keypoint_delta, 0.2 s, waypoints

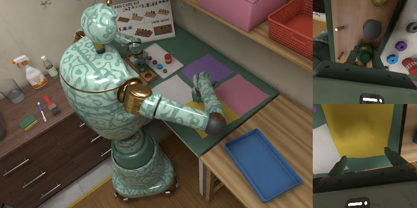R 88 1115 818, 0 100 0, 60 0 -80, 110. L -270 1183 1225, 1 100 0, 80 -1 60, 39. Base. Camera 1237, -11 79 61, 99 14 0

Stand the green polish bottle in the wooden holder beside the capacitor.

R500500500 L500500500520501515481501486 B500500500
